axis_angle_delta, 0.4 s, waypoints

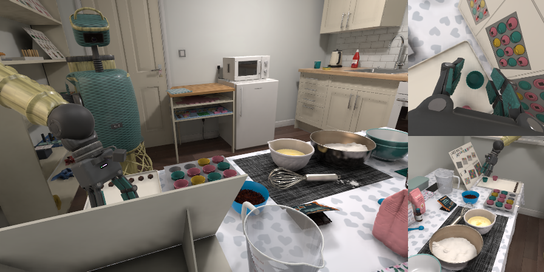R 930 -171 87, 37 19 -91, 45 -89 0, 59. Base. Camera 1374 -229 424, -77 53 -37, 58 81 -5

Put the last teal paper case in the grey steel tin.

position: 0.3 -0.6 -0.3; rotation: -0.70 -0.46 -0.55 0.2
base: 0.0 0.0 0.0
